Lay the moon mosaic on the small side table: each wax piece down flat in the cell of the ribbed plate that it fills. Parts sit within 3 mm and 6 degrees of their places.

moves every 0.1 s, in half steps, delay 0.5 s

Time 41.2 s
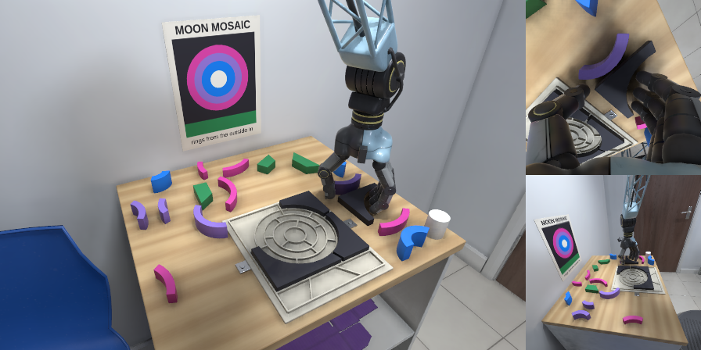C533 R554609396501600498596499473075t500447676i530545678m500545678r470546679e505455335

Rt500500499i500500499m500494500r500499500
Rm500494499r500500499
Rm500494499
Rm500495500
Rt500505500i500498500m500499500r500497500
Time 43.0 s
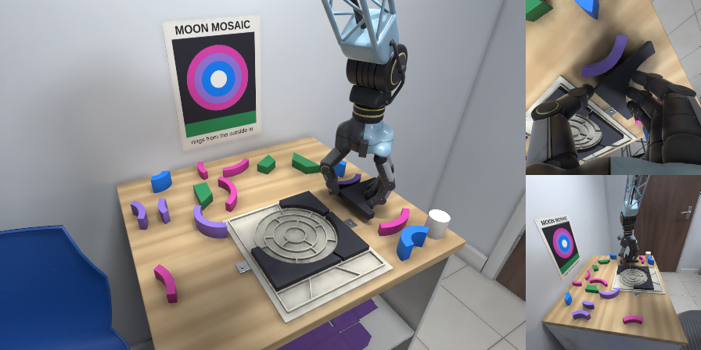C533 R554604396501600499596499473054t500454675i530538678m500532678r470538678e504452332

R372498459
R370498458
R370500458500502500500e432500430
R374500459e434506431
R392500464
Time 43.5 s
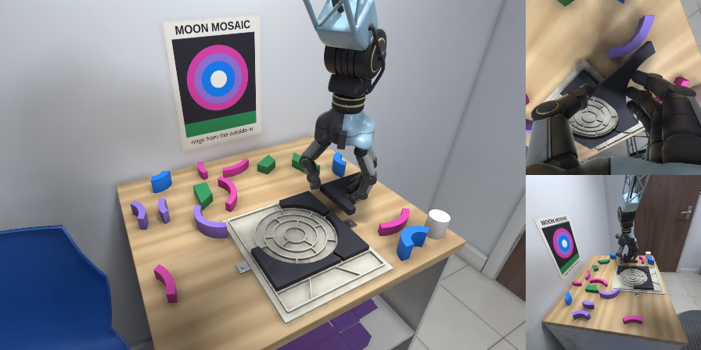C533 R543599392501600499596499472054t500454675i530538678m500532678r470538678e495447323

R415502470
R445504482
R467506490500500500500
R486510497
R496512499
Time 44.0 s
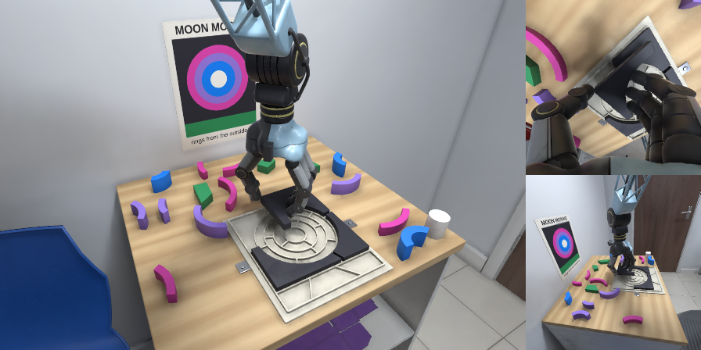C533 R506599381501600499596498471054t500454675i530538678m500532678r470538678e478446305

R502510501
R502506501
hold
hold
hold
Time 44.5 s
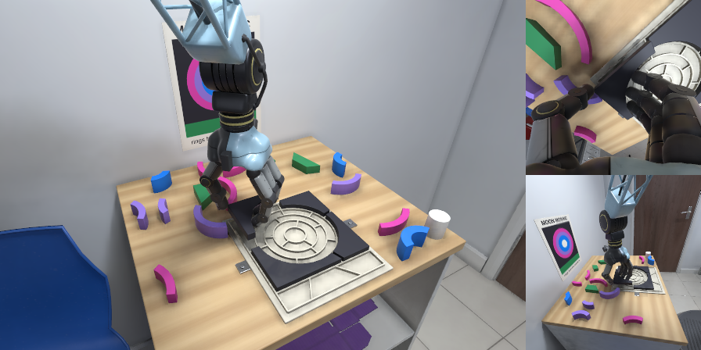C533 R492600376502600499596498471054t500454675i530538678m500532678r470538678e472448298

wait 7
R503500499
R503504499
R504508500
R504514500498502499500
R502516501
R500514500500500500500
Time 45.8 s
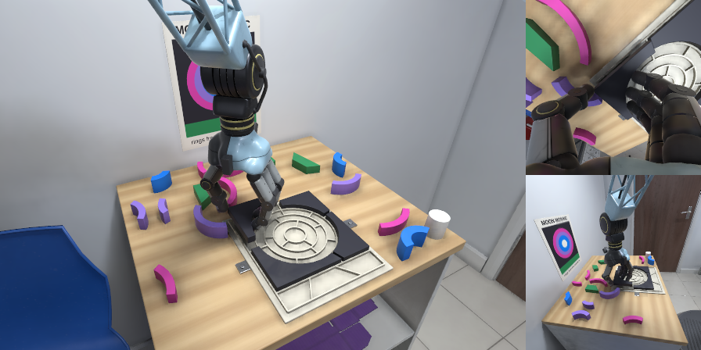C533 R492602376502600499596498471054t500454675i530538678m500532678r470538678e472449299

R500510500
R502510501
R502508501
R500508500
R500506500
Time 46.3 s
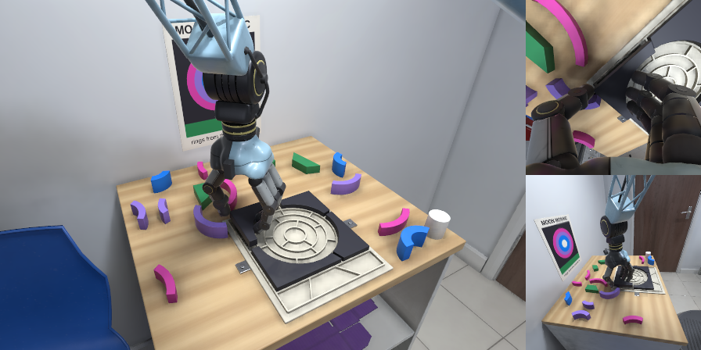C533 R493605376502600498595498470054t500454675i530538678m500532678r470538678e472451300

R500504500
R500502500
hold
hold
hold
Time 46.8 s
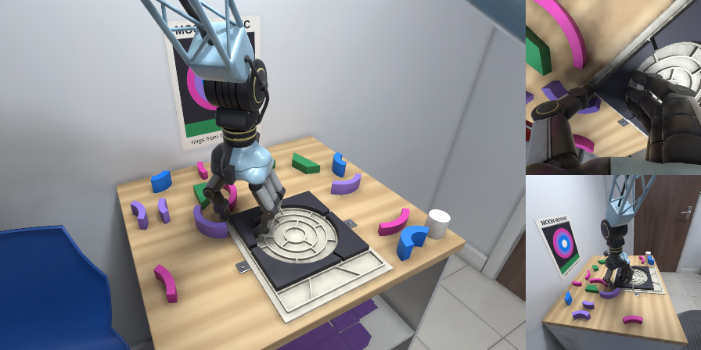C533 R493607376502600499595498470054t500454675i530538678m500532678r470538678e472452302

Rt500506499i500497499m500497499r500496499
Rt500500501i500499500m500499500r500499500
Rt500499500i500501500m500501500r500501500
Ri500501500r500501500
R500498500t500500499i500502500m500501500r500502500
R500496500t500499500m500502500
R500492500t500495500i500505500m500506500r500505500
